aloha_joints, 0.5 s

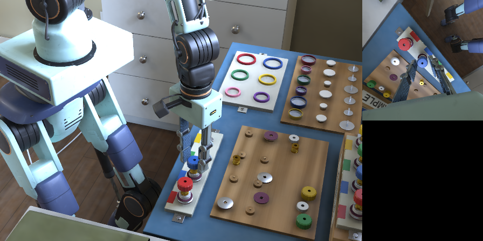R joints -20 30 -23 124 23 29 75, 424 3 74, 0 0 -100, -100 9 0, 40. Torso joints 373. Base. Camera 949 -699 873, -49 61 -62, 78 63 0
[-0.355, 0.528, -0.399, 2.168, 0.407, 0.513, 1.311, 0.29, 0.373, 0.000, 0.000, 0.000]

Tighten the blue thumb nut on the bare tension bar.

[-0.116, 0.495, -0.124, 2.170, 0.130, 0.478, 0.466, 0.29, 0.373, 0.000, 0.000, 0.000]
